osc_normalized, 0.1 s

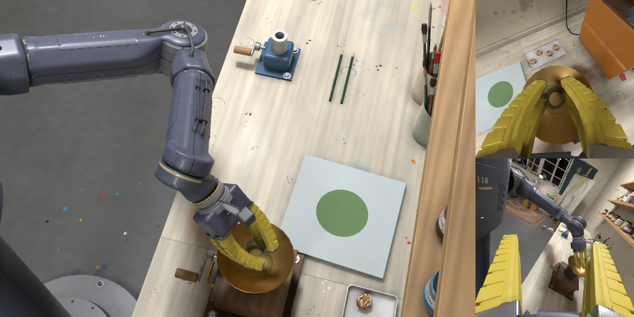R 352 -231 434, 0 99 -14, 94 5 33, 110. L 624 -22 221, 59 -39 -71, -55 -83 0, 23. Camera 618 -449 1347, -4 49 -87, 100 5 -2

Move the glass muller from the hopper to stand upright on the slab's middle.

[0.000, 0.000, 0.000, 0.000, 0.000, 0.000, -1.00, -0.001, 0.000, 0.027, 0.000, 0.000, 0.000, 1.00]
